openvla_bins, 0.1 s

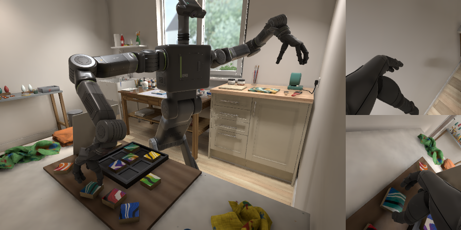R -289 229 626, 2 95 32, -96 -7 29, 62, tips 15 9 125, 24 85 125, 6 85 126, -10 40 66, -21 39 60. L 589 -269 903, 2 95 31, -49 -26 83, 96, tips 15 12 123, 21 -106 124, 4 -106 125, -13 -107 122, -28 -104 102. Base. Camera 470, -2 -95 -31

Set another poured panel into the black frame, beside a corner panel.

128 133 129 128 127 128 182 128 128 128 128 128 128 128 128 128 128 128 128 128 128 128 128 128 128 128 128 128 255 128 128 128 128 128 128 128 128 128 128 128 128 128 128 128 128 128 128
